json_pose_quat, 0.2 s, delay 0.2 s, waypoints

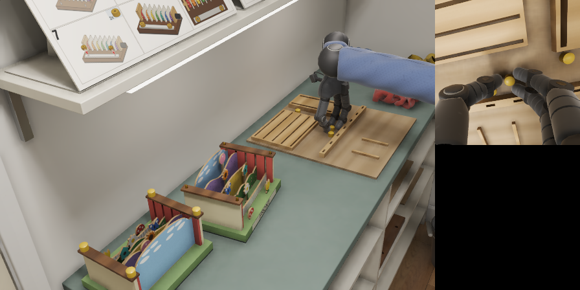R 424 -1007 851, 0 0 -100, -88 -48 0, 16, tips 0 -20 176, 15 18 178, -15 19 178. Base. Camera 970 212 1595, -12 -84 -52, -98 19 -7
{"arm": {"position": [0.424, -1.007, 0.851], "rotation": [0.000, 0.860, -0.511, 0.001], "gripper": 0.016, "thumb": [0.000, -0.020, 0.176], "index": [0.015, 0.018, 0.178], "middle": [-0.015, 0.019, 0.178]}, "base": [0.000, 0.000, 0.000]}

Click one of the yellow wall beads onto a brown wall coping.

{"arm": {"position": [0.425, -1.007, 0.850], "rotation": [0.002, 0.860, -0.511, 0.002], "gripper": 0.000, "thumb": [0.000, -0.012, 0.176], "index": [0.015, 0.010, 0.178], "middle": [-0.015, 0.009, 0.178]}, "base": [0.000, 0.000, 0.001]}
